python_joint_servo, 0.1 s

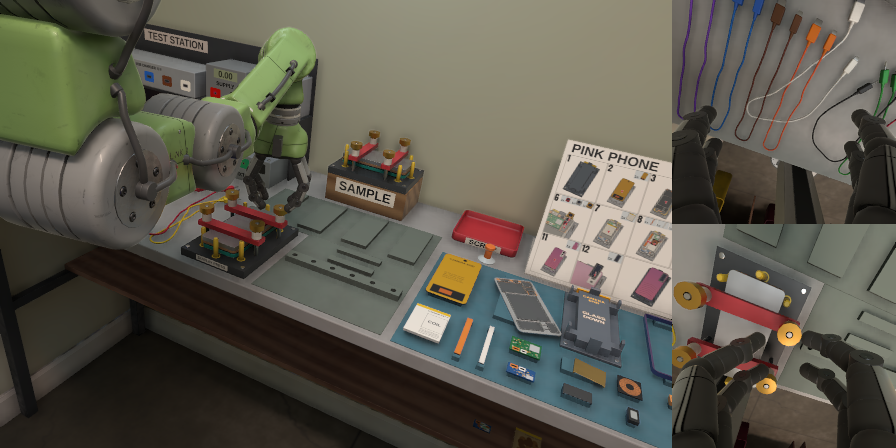R joints -18 1 69 36 130 135 -152, 536 -46 103, 0 1 -100, 51 -86 0, 34, tips 18 -25 146, 18 25 147, -18 24 146, -18 -24 146. L joints 34 9 72 27 127 138 -147, 496 480 146, 0 0 -100, 50 -87 0, 126, tips 18 74 147, 18 -74 147, -18 -74 147, -18 74 147. Torso joints 751. Base. Camera -122 -545 498, 77 43 -46, 54 -84 11
right.servo_j([-0.316, 0.022, 1.206, 0.630, 2.272, 2.351, -2.660])
right.gripper.move(0.034)
right.move_thumb(0.018, -0.025, 0.146)
right.move_index(0.018, 0.025, 0.147)
right.move_middle(-0.018, 0.024, 0.146)
right.move_ring(-0.018, -0.024, 0.146)
left.servo_j([0.597, 0.163, 1.251, 0.472, 2.222, 2.414, -2.568])
left.gripper.move(0.126)
left.move_thumb(0.018, 0.074, 0.147)
left.move_index(0.018, -0.074, 0.147)
left.move_middle(-0.018, -0.074, 0.147)
left.move_ring(-0.018, 0.074, 0.147)
torso.move(0.751)
base.move(0.000, 0.000, 0.000)

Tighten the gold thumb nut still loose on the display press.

right.servo_j([-0.301, 0.018, 1.225, 0.599, 2.284, 2.326, -2.820])
right.move_thumb(0.018, -0.026, 0.146)
right.move_index(0.018, 0.026, 0.147)
left.servo_j([0.597, 0.164, 1.250, 0.472, 2.222, 2.414, -2.568])
